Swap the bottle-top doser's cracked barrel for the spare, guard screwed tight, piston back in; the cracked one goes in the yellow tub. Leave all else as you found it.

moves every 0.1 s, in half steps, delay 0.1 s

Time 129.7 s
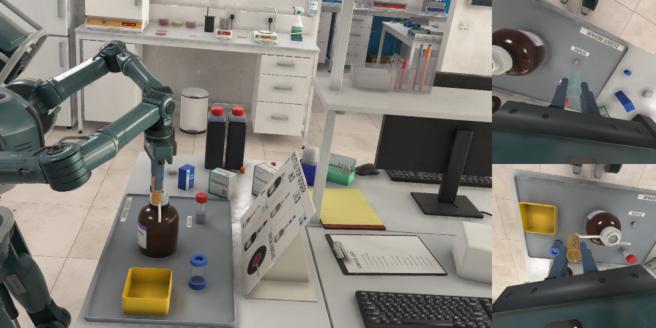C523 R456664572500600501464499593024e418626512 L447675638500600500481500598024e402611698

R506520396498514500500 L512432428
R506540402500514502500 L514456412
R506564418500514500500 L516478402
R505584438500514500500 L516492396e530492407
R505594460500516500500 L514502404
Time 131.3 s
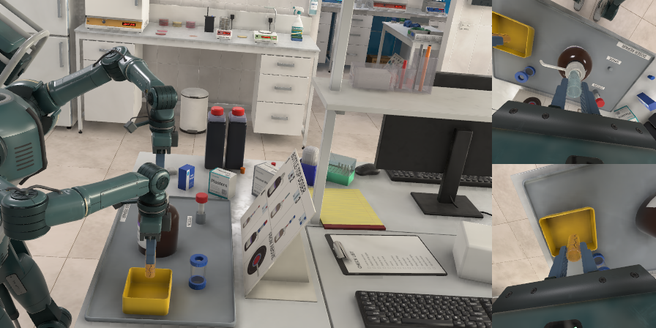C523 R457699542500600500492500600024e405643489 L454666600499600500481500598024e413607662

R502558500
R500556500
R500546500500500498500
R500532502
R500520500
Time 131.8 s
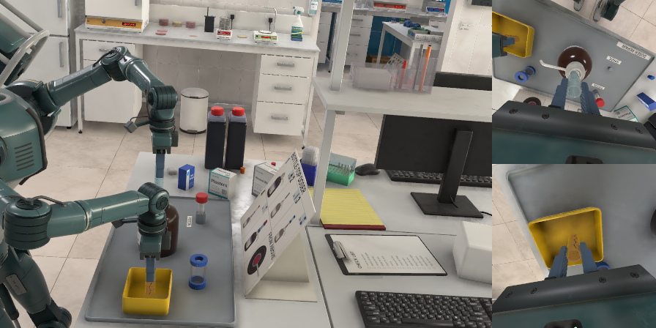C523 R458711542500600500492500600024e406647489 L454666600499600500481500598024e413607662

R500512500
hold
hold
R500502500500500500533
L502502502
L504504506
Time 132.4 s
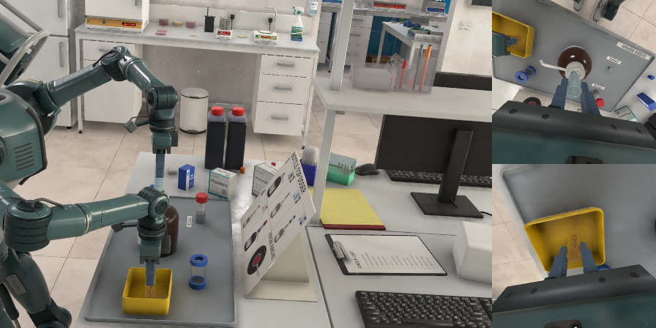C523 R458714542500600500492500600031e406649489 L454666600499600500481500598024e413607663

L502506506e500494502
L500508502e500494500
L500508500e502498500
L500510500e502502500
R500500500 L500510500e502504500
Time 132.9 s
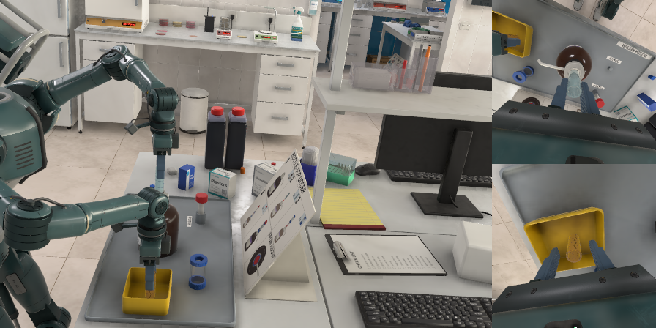C523 R458714542500600500492500600057e406648489 L454668601499600500481500598024e413607663

L498512500e502504500
L500512500e504506500
L500510500
L500508500
hold
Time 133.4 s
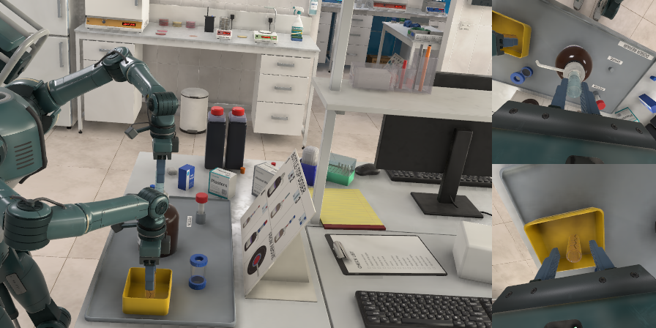C523 R458714542500600500492500600057e406648489 L454670601499600500481500598024e414608663

hold
R500474500 L500502500502500500529
R502448500
R506438504500502500500
R514450510500506502500 L500494500
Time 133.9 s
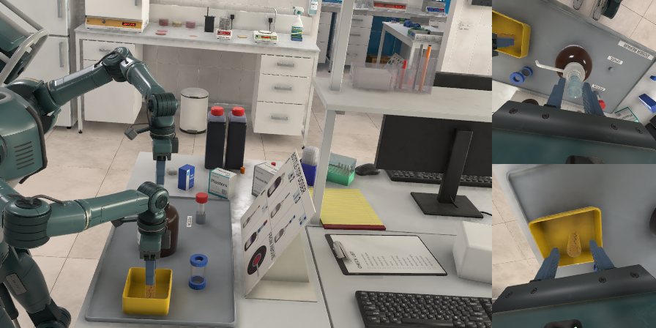C523 R458708542500600500492500600057e406646489 L454671601500600501481499598037e414608663

R530470521500508502500 L500468500
R543488527500508500500 L504442504
R553498533500506500500 L514442520
R557502535500506500500 L527460541
R561504537500508500500 L539484561
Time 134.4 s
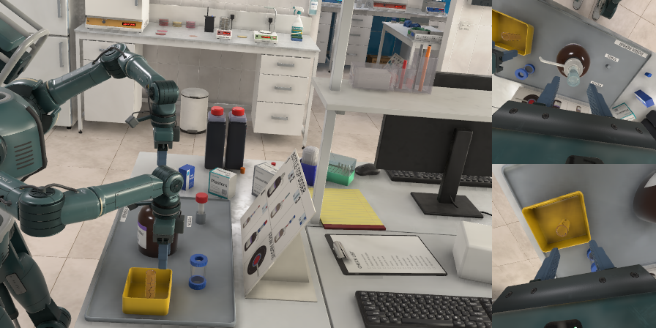C523 R467701548500600500498500600057e412644497 L455661602500600501481499598053e412605663

R563504539500508500500 L546500573
R557504537500506498500 L552510583
R549504531500506498500 L558514591e503518534
R536504521500508498500 L558524591e503522532
R524502515500506500500 L556536587e507528528
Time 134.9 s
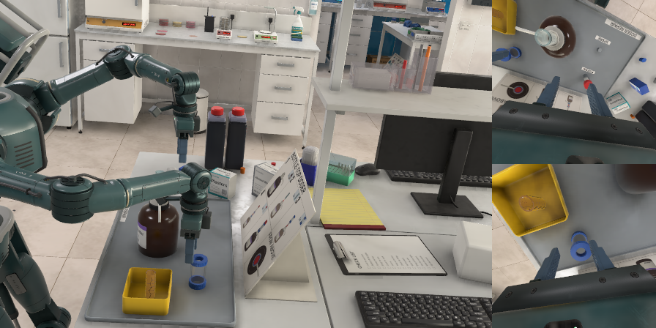C523 R482702557499600500504500600057e421645514 L468661622500600500481500598053e413609673

R512502506500504500500 L550556579
L543574567
L531590549
L519598530
L508596514
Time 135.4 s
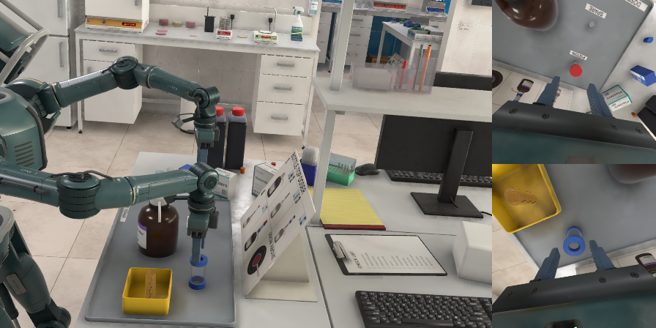C523 R485702559499600500508500600057e423645518 L481680642500600500481500598053e417622680

L502582504
L500560500
L500542500
L500520500
hold
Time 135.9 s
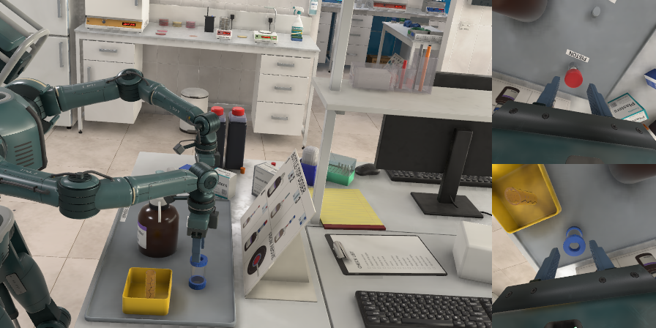C523 R485702559499600500508500600057e423645518 L481697644500600500481500598053e418629681

hold
hold
hold
R504510500 L502510500e502498494
R506522500 L502518500
R506532500 L502526498
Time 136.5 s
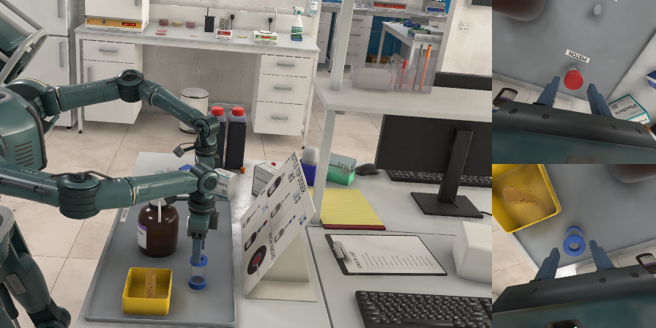C523 R486705559499600500508500600057e423646519 L482699644500600500481500598053e418629680

R502534500 L500528500
R500530500 L500524500
R500520498 L500518500
R500510498
hold
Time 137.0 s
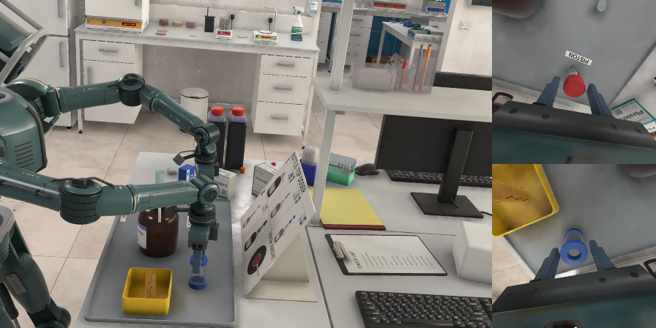C523 R486711559499600500508500600057e423649519 L482705643500600500481499598053e419632680

R500500500
hold
R500500502500500500483 L500500500500500500480
hold
R500500500
hold
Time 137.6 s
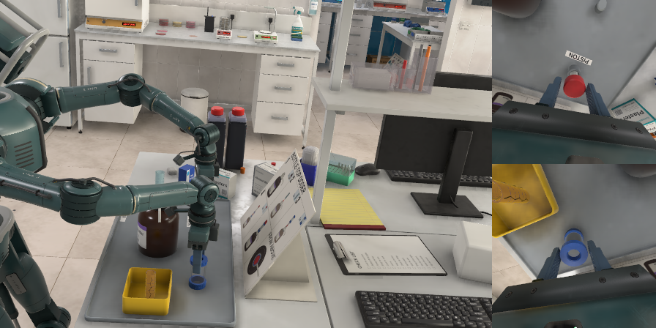C523 R486711559499600500508500600044e423649519 L482705643500600500481499598039e419632680

hold
hold
R500496500500498500500 L500496500
R500476500500490500500 L500480500
R500450500500482500500 L500460500
R500422500500478500500 L500444500
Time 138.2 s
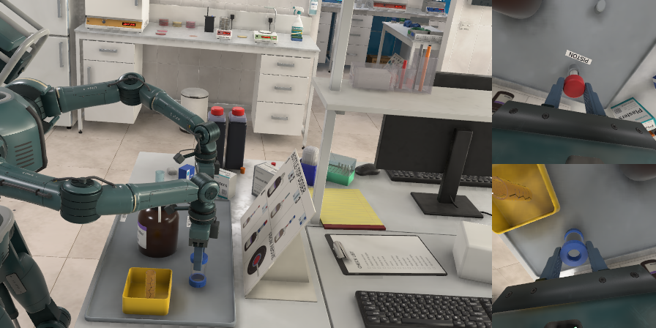C523 R486706559499600501501499600044e423647519 L482701643500600501481499598037e419630680

R498406500498476500500 L500434500
R498394502498476500500 L500422500
R496390508500478500500 L500414500
R490388512500478500500 L498404502
R486388518500476500500 L496394502e484452490
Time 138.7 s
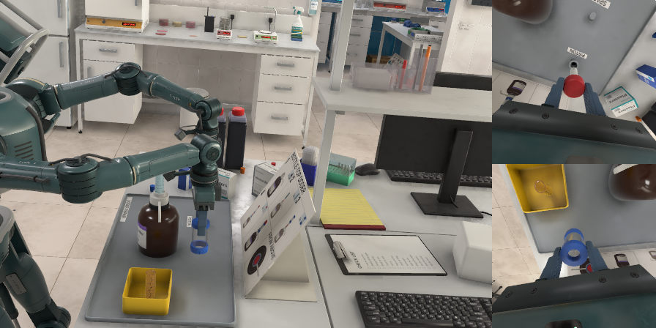C523 R485678560500600500479500598044e423634520 L482679644500600501481499598037e416621680

R479392528500476500500 L492390506e480450492
R471400535500478500500 L484394512e480454498
R461408549500478500500 L474400521500500500500e474456513
R451422561500478500500 L461412533e465458531
R442442575500476500500 L451440541
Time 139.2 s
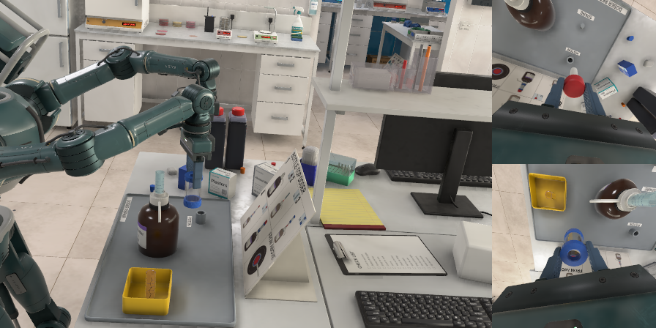C523 R478654570500600500461500592044e422623525 L477654647500600500481500598037e412611680

R436460583500476500500e493462528 L449468543
R434480589500478500500e491464528 L457490537
R434494587500478500500e495478528 L469498525
R442502575500476502500e499490530 L484500512
R453502563500478502500
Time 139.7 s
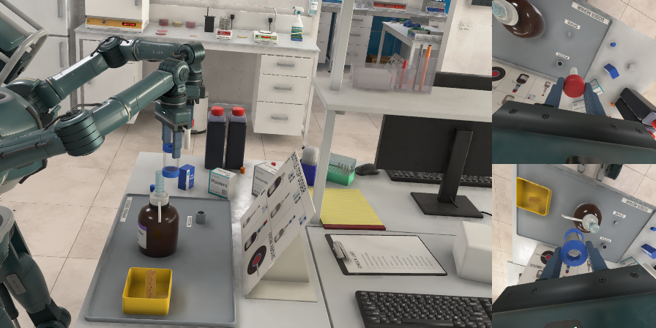C523 R459647594500600500440501580044e420614534 L466648656500600500481500598037e402605693

R465502545500478500500
R475500531500478500500
R488500514502486500500 L500500500
hold
hold
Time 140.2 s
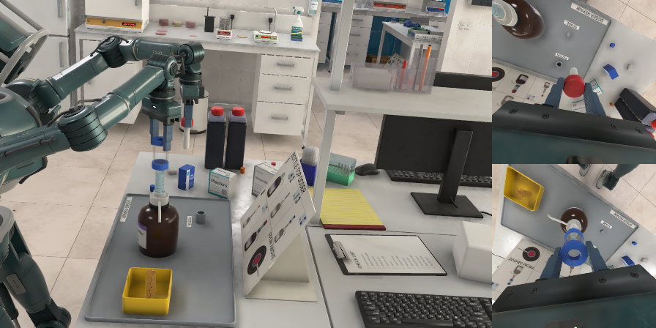C523 R454647601500600500429500570044e420614537 L466648656500600501481499598037e402605693

R502500500
hold
hold
hold
R498512500
R498524500
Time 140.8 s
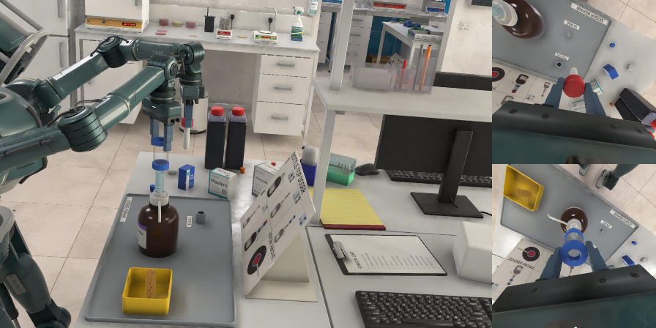C523 R454647601500600500429500570044e420614537 L466648656500600501481500598037e402606693

R500538500
R500546500
R500550500
R500546500
R500538500
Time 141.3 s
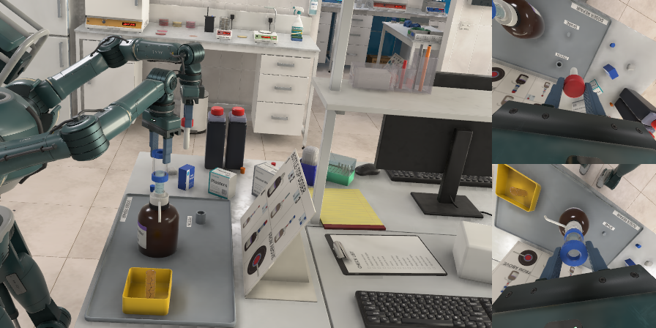C523 R454658601500600500429500570044e422619535 L466648656500600501481500598037e402606693

R500528500
R500518500
R500508500
R500502500
hold
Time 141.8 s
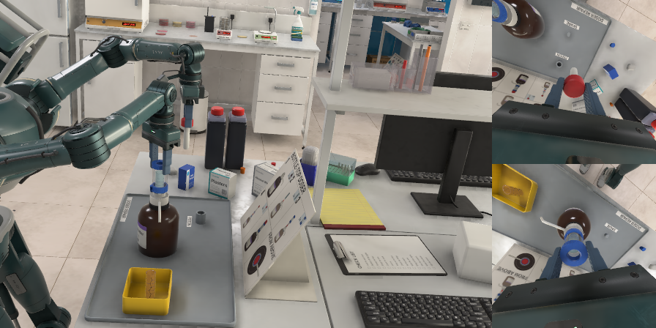C523 R454665601500600500429500570044e423622534 L466648656500600501481500598037e402606693

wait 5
R500502500
R498504498
R498510498
R500512500500508500500
R500510500500546500500
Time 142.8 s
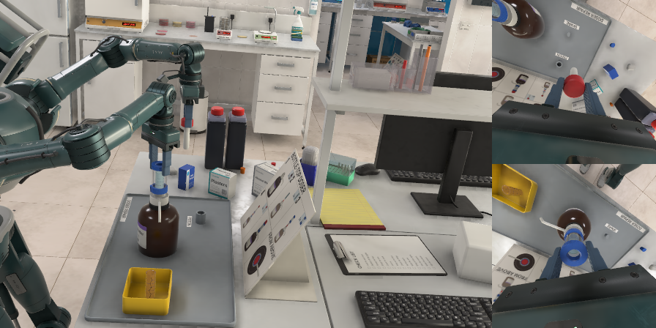C523 R453666601500600500429500570044e423623533 L466648656500600501481500598037e402606693

R500508500500586500500
R500502500500606500500
R498502500500610500500e494482500
R498502500500610500500
R498502502500612500500
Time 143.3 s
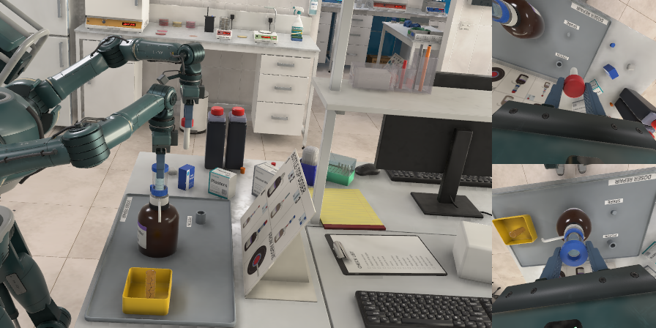C523 R454667601500600500504500600044e422620533 L466648656500600501481499598037e402605693

R498502502500612500500
R498502502500612500500
R498500502502610500500e492480500
R498500502502610500500
R498500502500610500500
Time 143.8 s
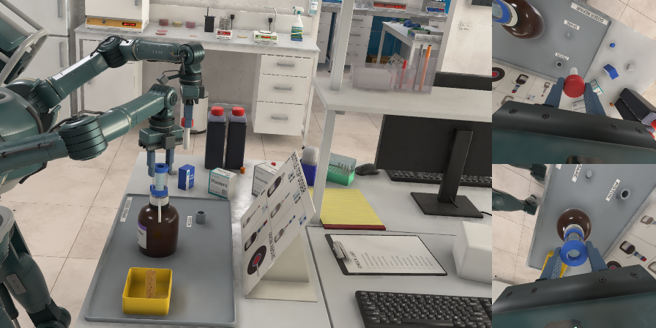C523 R454667601499600500582501557044e421617534 L466648656500600501481499598037e402606693

R498500502500610498500
R498500502500610498500
R500500502500612498500e490476504
R500500502502610498500
R500500502500610498500
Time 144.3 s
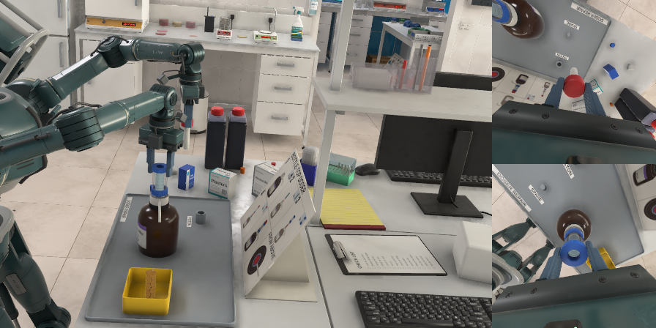C523 R454667601499600500591501459044e419612535 L466648656500600501481499598037e402605693

R500500502500610498500
R500500502500610498500e486474508
R500500502500612498500
R500500502500610500500
R500500502500610500500
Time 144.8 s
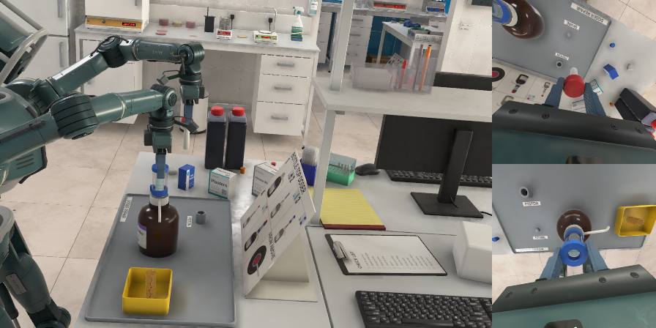C523 R454667601500600500512500401044e416606536 L466648656500600501481499598037e402605693

R500500502500610500500e484474514
R500500500502610500500
R500500500502610498500
R500500500500610498500
R500500500502610498500
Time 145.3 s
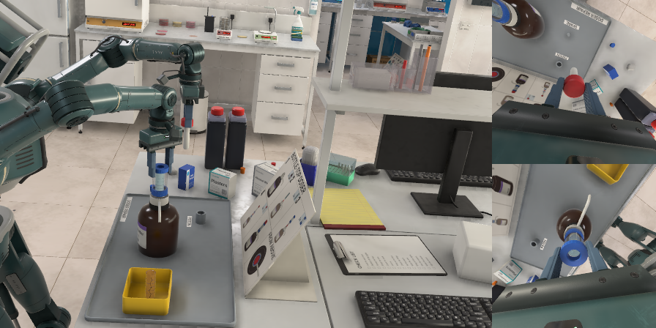C523 R454667601500600500422500438044e412600539 L466648656500600501481499598037e402605693

R500500500502610498500
R500500500502604498500e478474522
R500500500500566498500
R500500500500524498500
hold
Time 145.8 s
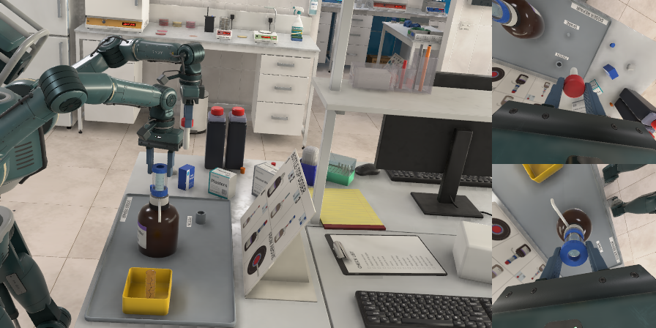C523 R454667601500600500402500522044e408595544 L466648656500600501481499598037e402606693

hold
R498500500500490498510
R498500500500474498509
R500500500498436498500
R502500500498400500500
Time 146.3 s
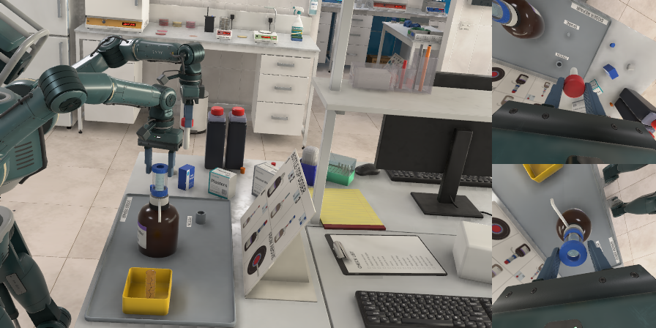C523 R453667601500600500401500515053e408595543 L466648656500600501481500598037e402606693

R502500500500384500500
R500500500500378500500
R500500500498378500500
R500500500498378500500
R500500500500380500500
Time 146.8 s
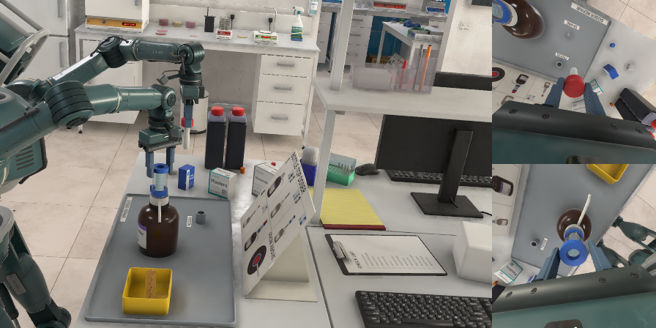C523 R453667601500600500445500416053e414603538 L466648656500600501481500598037e402606693

R500500500500380500500e512520488
R500500500498380500500
R498500500498378500500
R500502500500378500500
R500502500500380500500
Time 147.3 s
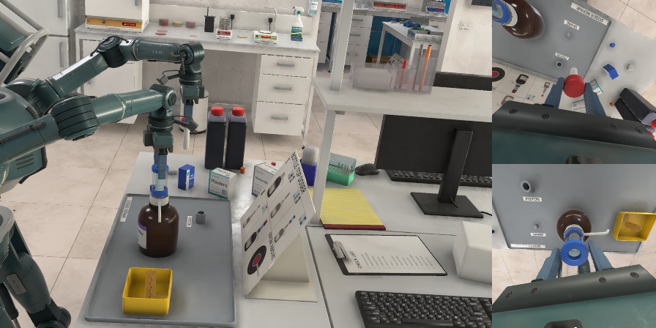C523 R453667601500600500542500409053e417608535 L466648656500600501481500598037e402605693

R500500500498380500500
R500500500498378500500e508516498
R500500500500380500500
R500500500500380502500
R500500500498380500500
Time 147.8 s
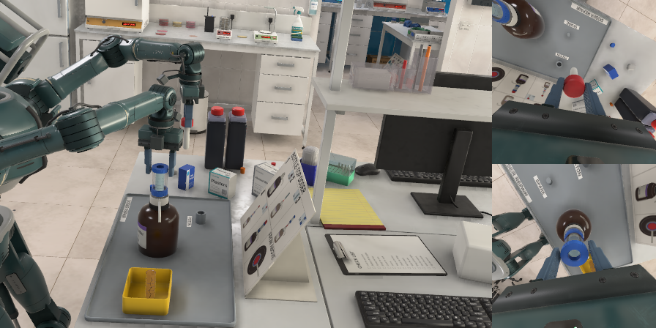C523 R453667601500600500600500509053e420615534 L466648656500600501481500598037e402605693

R500500500498378500500
R500500500498378500500
R500500500500388500500e504512498
R500500500500430500500
R500500500500474500500
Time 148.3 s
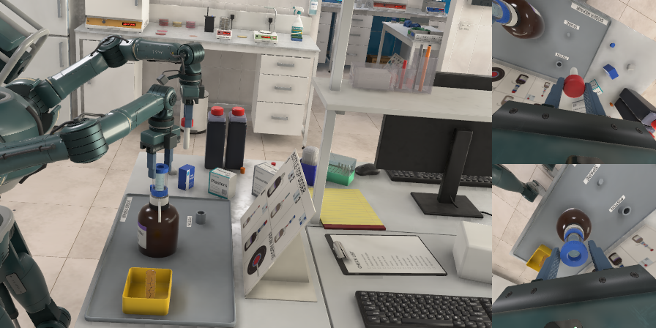C523 R454667601500600500547500588053e422619533 L466648656500600501481500598037e402605693

hold
hold
R500500500500508500487
R500500500500522500500
R500500500500560500500
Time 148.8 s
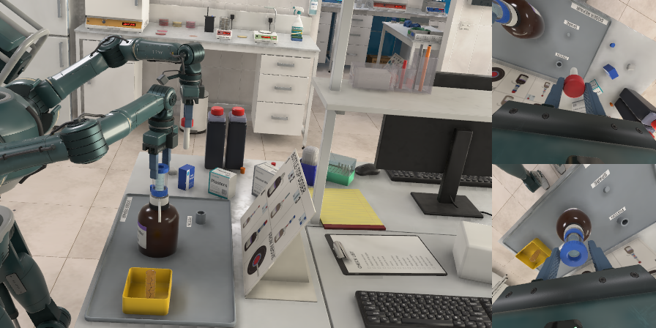C523 R454667601500600500538500592049e422619533 L466648656500600501481500598037e402605693

R500500500500598500500
R500500500502618500500
R498500500502622500500e492478502
R498500500502620500500
R498500500500622500500
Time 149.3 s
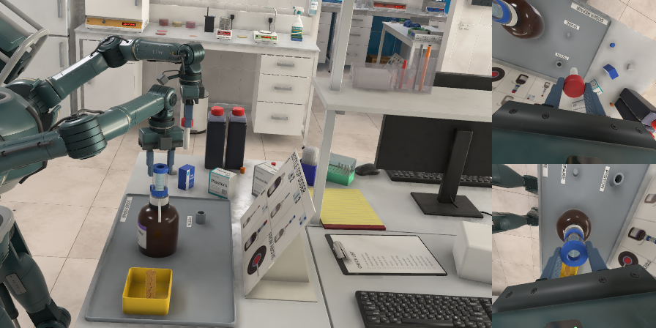C523 R454667601500600500595500532043e421616534 L466648656500600501481499598037e402605693

R498500500500620500500
R498500500502620500500e490476504
R498500500502622500500
R498500500500622500500
R498500500500620500500
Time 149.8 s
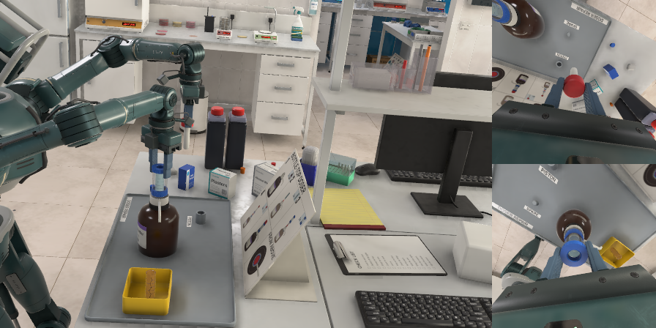C523 R454667601500600500570500428043e418610535 L466648656500600501481500598037e402605693

R498500500502620500500e486472508
R498500500502620498500
R498500500502620498500
R498500500502622500500
R498500502502622500500
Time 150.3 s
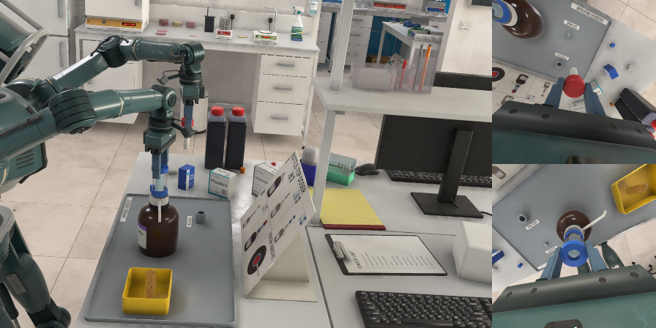C523 R454667601500600500466500406043e415604537 L466648656500600501481500598037e402605693

R498500502502620498500
R498500502502620498500e478470520
R500500502502620498500
R500500502500612498500
R500498502500572498500
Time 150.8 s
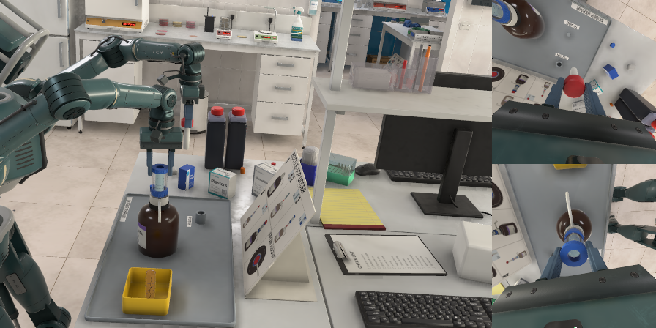C523 R454668601499600500400499500043e409596543 L466648656500600501481499598037e402606693

hold
R500498502500504498500
hold
R500498502500496498510
R500498502500484498500
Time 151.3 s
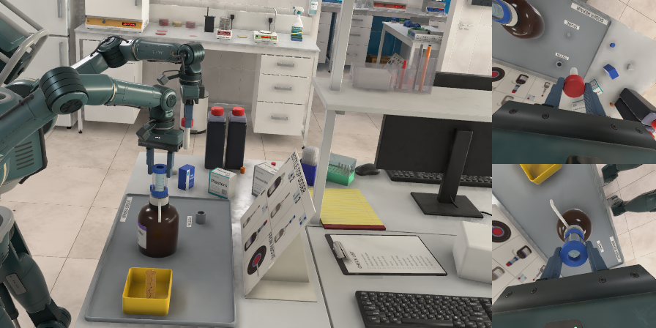C523 R454668601499600500402499521043e408595543 L466648656500600501481499598037e402606693

R500500500500464498500
R500502498498428500500
R500502498498398500500
R500500500500384500500
R500500500500380500500
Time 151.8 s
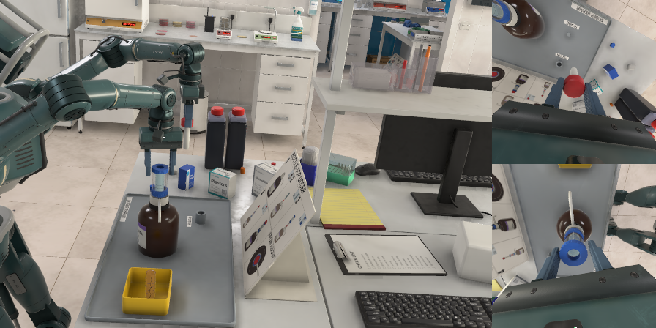C523 R454668601500600500408500462053e411598541 L466648656500600501481500598037e402606693

R500500500498378500500
R500500500498380500500e514522488
R500500500500378500500
R500500500500378500500
R500502500498378500500
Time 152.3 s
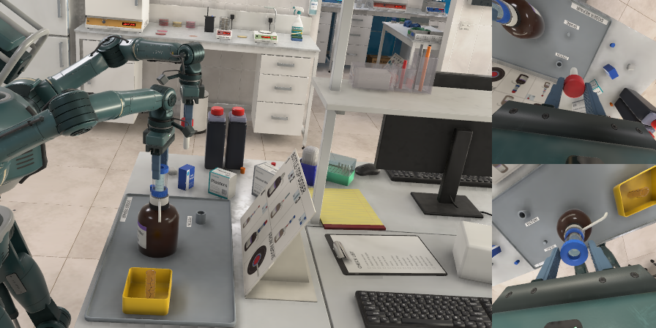C523 R453667601500600501506501400053e416607536 L466648656500600501481500598037e402605693

R500500500498380500500
R500500500498380500500e508520494
R500500498500380500500
R500500500500380500500
R500500500498378500500
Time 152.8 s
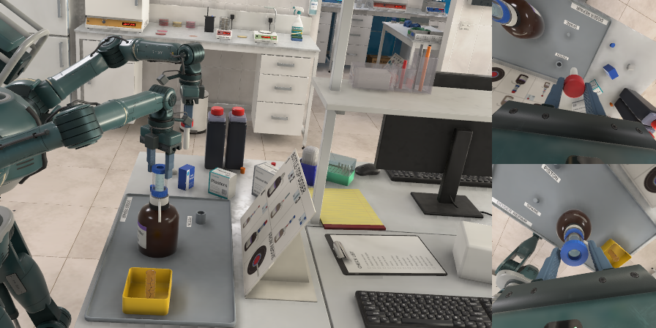C523 R453667601500600500587500451053e419612534 L466648656500600501481500598037e402606693

R500500500498378500500
R500500500498378502500e506514498
R500500500500378502500
R500500500500380500500
R500502500500378500500
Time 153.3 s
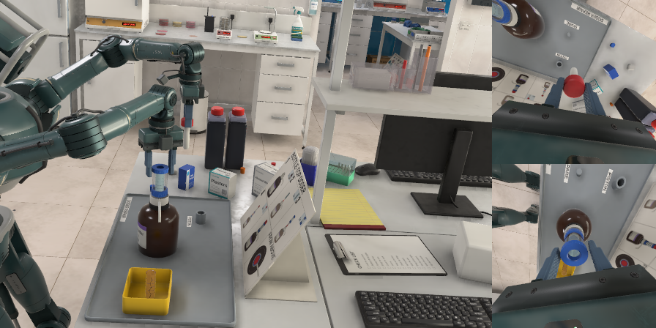C523 R454667601500600500581500558053e421617534 L466648656500600501481500598037e402605693

R500500500498388500500
R500500500498430500500
R498500500500474500500
hold
hold
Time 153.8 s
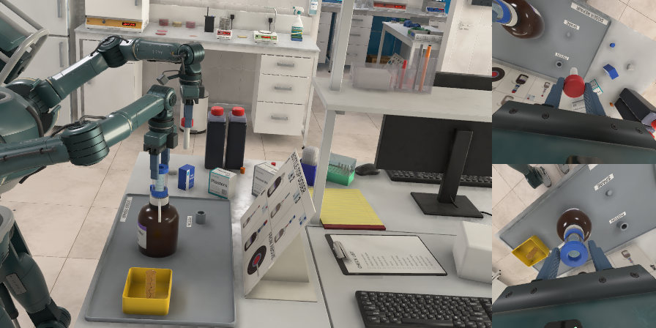C523 R453667601500600500529500596053e422621533 L466648656500600501481500598037e402605693

R500500500500502500487
R500500500500512500500
R500500500500550500500
R500500500500590500500e494482502
R500500500500608500500
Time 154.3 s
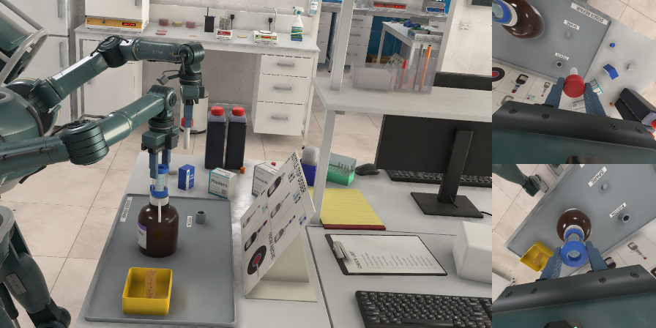C523 R453668601500600500561500580044e422619533 L466648656500600501481500598037e402605693

R500500500500612500500
R500500498502614500500
R500500498502612500500
R500500498500614500500e490478502
R500500498500614500500
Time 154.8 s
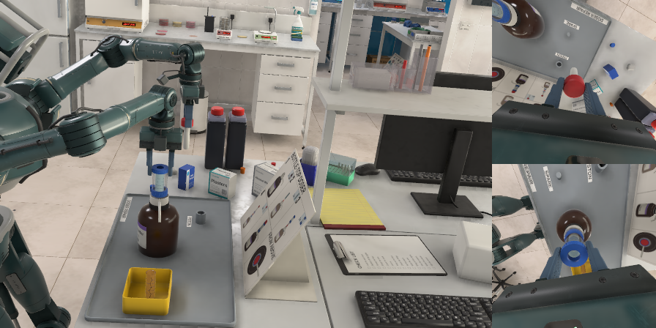C523 R454668601499600500600501499044e421616534 L466648656500600501481500598037e402605693

R498500498500614500500
R498500498500614500500
R498500500500612500500e488474506
R498500500500614498500
R498500500500612498500
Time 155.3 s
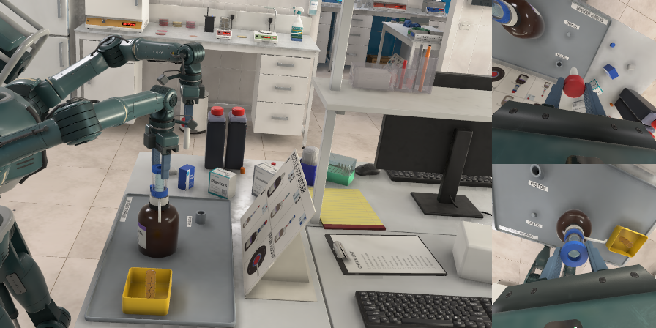C523 R454668601500600500548500412044e418610535 L466648656500600501481500598037e402605693

R498500500502612500500
R496500500502612500500
R496500500502612500500
R498500502502614500500e482472514
R498500502502612500500
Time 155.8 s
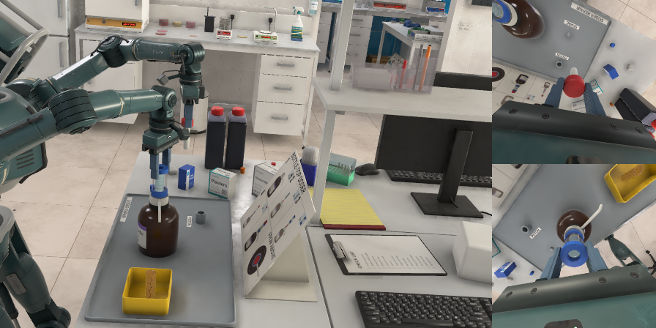C523 R454668600500600500449500414044e415604537 L466648656500600501481499598037e402605693

R498500502502612498500
R498498502500612498500
R498500502500614498500
R498498502500606498500
R500498502500566498500
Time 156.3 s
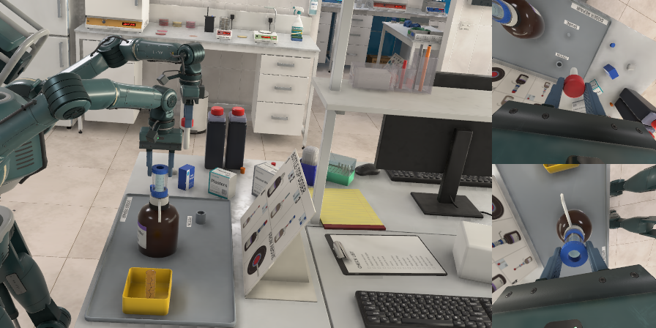C523 R454668600499600500400499501044e410598541 L466648656500600501481499598037e402605693

R500498502500524498500
hold
hold
R500498502500468498510
R500498502500434498509
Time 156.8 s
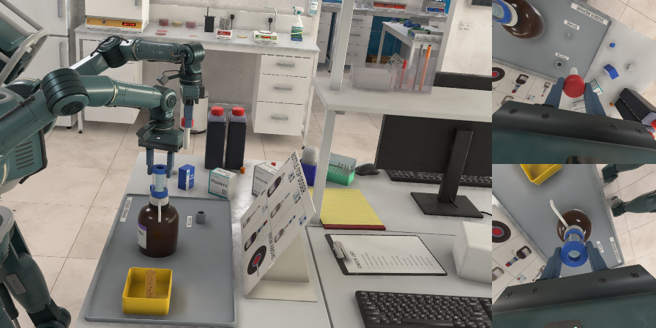C523 R453668600499600500401500513044e409596542 L466648656500600501481499598037e402605693

R500498502500406498500
R500500500500390500500
R500502500498382500500e516522484
R502502498498380500500
R500500500500380500500
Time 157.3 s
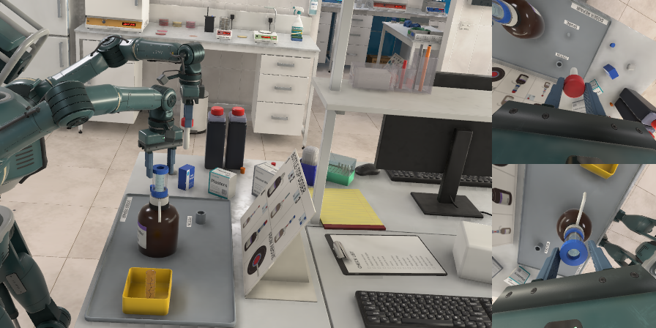C523 R454668601500600500427500432053e413601539 L466648656500600501481500598037e402605693

R500500500500378500500
R500500498498378500500
R500502500498380500500
R500500500500380500500e510520494
R500500500500378500500
